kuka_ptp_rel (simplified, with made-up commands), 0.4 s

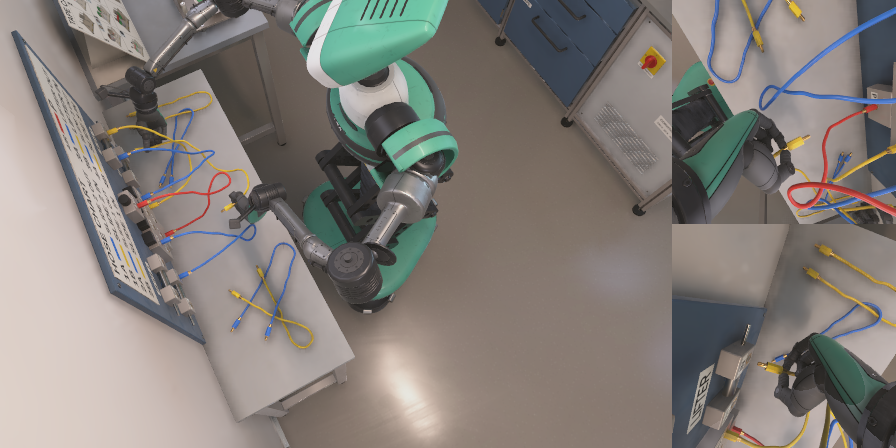R joints 86 63 -90 86 -84 61 -54, 586 -281 918, 35 77 -54, -2 -57 -82, 0, tips 18 38 105, 19 53 107, 7 45 62, -10 43 56, -22 42 51. L joints 109 37 -119 122 -111 41 22, 432 -30 924, 36 -84 -41, 3 -43 90, 0, tips 19 -36 106, 19 -52 107, 7 -45 63, -10 -43 56, -22 -42 51. Torso joints 267. Base. Camera 427 619 2209, -15 -33 -93, -88 47 -2

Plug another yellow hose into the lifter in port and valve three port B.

R: GRIP(0.4)
